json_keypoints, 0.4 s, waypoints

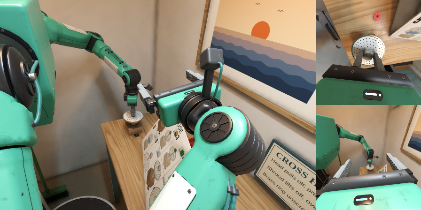R 387 -271 1395, 9 99 -7, 98 -8 17, 110. L 454 181 994, 1 0 -100, -38 -93 0, 32. Base. Camera 204 -585 1571, 39 74 -55, 90 -43 5
{"right": {"points": [376.2, -390.0, 1403.1, 323.4, -265.6, 1383.8, 451.1, -276.0, 1405.6]}, "left": {"points": [452.9, 181.4, 1114.0, 444.1, 156.7, 994.0, 463.8, 205.2, 994.0]}, "base": [0.0, 0.0, 0.000]}

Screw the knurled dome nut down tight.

{"right": {"points": [376.1, -390.7, 1402.9, 323.3, -266.3, 1383.7, 451.1, -276.7, 1405.5]}, "left": {"points": [452.4, 180.4, 1114.6, 469.4, 152.1, 994.9, 437.6, 207.8, 994.4]}, "base": [0.1, 0.0, 0.000]}
